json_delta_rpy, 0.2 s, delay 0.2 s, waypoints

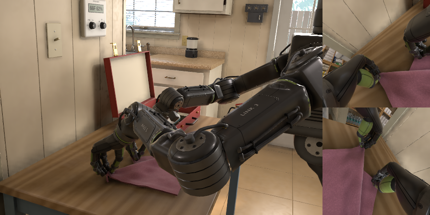R 523 63 17, 3 2 -100, 81 58 3, 0, tips 14 47 123, 23 52 126, 4 51 125, -13 47 122, -27 49 109. L 541 211 31, 3 -6 -100, -100 6 -4, 0, tips 16 -42 122, 21 -57 124, 4 -58 125, -12 -54 121, -27 -56 109. Base. Camera 106 920 461, 35 -89 -27, -92 -38 4

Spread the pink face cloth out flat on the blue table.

{"right": {"position": {"x": 7.7, "y": -7.2, "z": -1.2}, "rotation": {"roll": -0.1, "pitch": 0.1, "yaw": -3.9}, "thumb": {"thumb_x": 3.0, "thumb_y": 15.9, "thumb_z": -7.1}, "index": {"index_x": -2.2, "index_y": -11.4, "index_z": -4.9}, "middle": {"middle_x": 0.7, "middle_y": -4.0, "middle_z": -1.8}, "ring": {"ring_x": 0.0, "ring_y": -0.1, "ring_z": 0.0}, "little": {"little_x": 0.1, "little_y": 0.0, "little_z": 0.0}}, "left": {"position": {"x": 0.0, "y": -0.4, "z": 0.1}, "thumb": {"thumb_x": 0.8, "thumb_y": -11.8, "thumb_z": -5.0}, "index": {"index_x": -0.8, "index_y": 6.9, "index_z": -2.2}, "middle": {"middle_x": -0.1, "middle_y": 2.8, "middle_z": -1.5}, "ring": {"ring_x": 0.0, "ring_y": 0.1, "ring_z": 0.0}, "little": {"little_x": -0.1, "little_y": 0.1, "little_z": 0.0}}, "base": {"forward": 0.0, "left": -0.3, "turn_left": 0.0}}
